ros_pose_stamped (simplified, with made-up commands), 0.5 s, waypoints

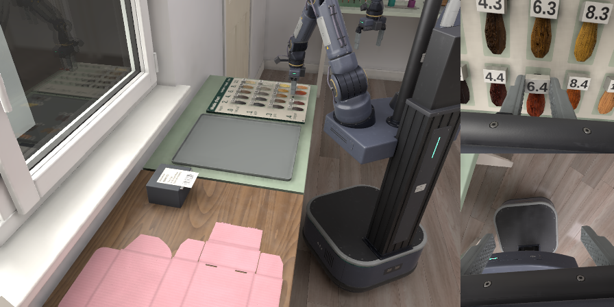R 361 -109 241, 0 0 -100, 0 -100 0, 110. L 408 229 49, 0 0 -100, 82 -57 0, 29. Base. Camera -992 1068 815, 77 -29 -58, -35 -94 0
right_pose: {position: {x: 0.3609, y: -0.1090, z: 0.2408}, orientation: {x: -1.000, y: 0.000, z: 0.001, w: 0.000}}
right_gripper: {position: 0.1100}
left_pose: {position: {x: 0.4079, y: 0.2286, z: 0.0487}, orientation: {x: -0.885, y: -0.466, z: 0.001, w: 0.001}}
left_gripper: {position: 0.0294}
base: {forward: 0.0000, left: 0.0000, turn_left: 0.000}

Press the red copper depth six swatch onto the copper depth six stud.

right_pose: {position: {x: 0.3608, y: -0.1090, z: 0.2408}, orientation: {x: -1.000, y: 0.000, z: 0.002, w: 0.000}}
left_pose: {position: {x: 0.4064, y: 0.2262, z: 0.0253}, orientation: {x: -0.889, y: -0.458, z: 0.002, w: 0.001}}
left_gripper: {position: 0.0196}
